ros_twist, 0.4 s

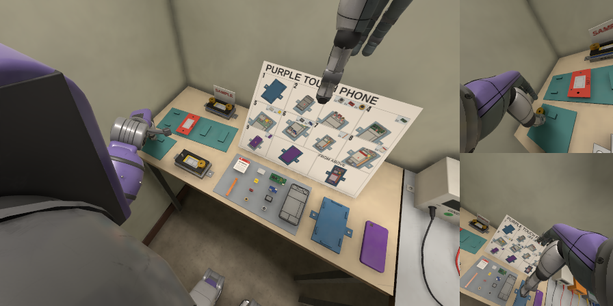R 354 32 458, 0 0 -100, 100 0 0, 96, tips 15 -12 123, 21 106 124, 4 106 125, -13 107 122. L 345 492 71, 18 18 -97, -66 -71 -25, 23, tips 15 -21 124, 15 -74 125, 6 -43 74, -10 -40 66. Base. Head 30 56. Camera 92 36 600, 48 28 -83, 50 -87 0

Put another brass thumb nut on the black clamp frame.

right_twist: {linear: {x: 0.000, y: 0.000, z: 0.000}, angular: {x: 0.00, y: 0.00, z: 0.00}}
right_gripper: {position: 0.096}
right_thumb: {thumb_x: 0.000, thumb_y: 0.000, thumb_z: 0.000}
right_index: {index_x: 0.000, index_y: 0.000, index_z: 0.000}
right_middle: {middle_x: 0.000, middle_y: 0.000, middle_z: 0.000}
right_ring: {ring_x: 0.000, ring_y: 0.000, ring_z: 0.000}
left_twist: {linear: {x: 0.006, y: 0.079, z: -0.052}, angular: {x: -0.42, y: 0.31, z: 0.48}}
left_gripper: {position: 0.023}
left_thumb: {thumb_x: 0.000, thumb_y: 0.000, thumb_z: 0.000}
left_index: {index_x: 0.000, index_y: 0.000, index_z: 0.000}
left_middle: {middle_x: 0.000, middle_y: 0.000, middle_z: 0.000}
left_ring: {ring_x: 0.000, ring_y: 0.000, ring_z: 0.000}
cmd_vel: {linear: {x: 0.000, y: 0.000}, angular: {z: 0.000}}
head: {pan: 0.00, tilt: 0.00}
